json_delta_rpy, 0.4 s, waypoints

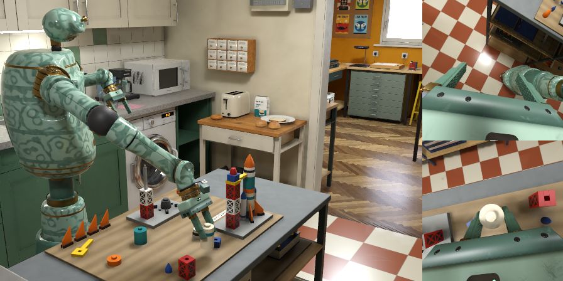R 519 -568 95, 36 -36 -86, -71 -70 0, 43. L 265 442 271, 43 -25 -87, -51 -86 0, 110. Base. Camera 293 -1834 759, 18 95 -27, 98 -18 0

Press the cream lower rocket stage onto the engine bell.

{"right": {"position": {"x": -32.8, "y": 127.2, "z": 55.2}, "rotation": {"roll": 0.1, "pitch": 0.1, "yaw": 0.0}, "grip": 0.30}, "left": {"position": {"x": -0.3, "y": 0.1, "z": 0.0}}, "base": {"forward": 0.1, "left": 0.0, "turn_left": 0.0}}
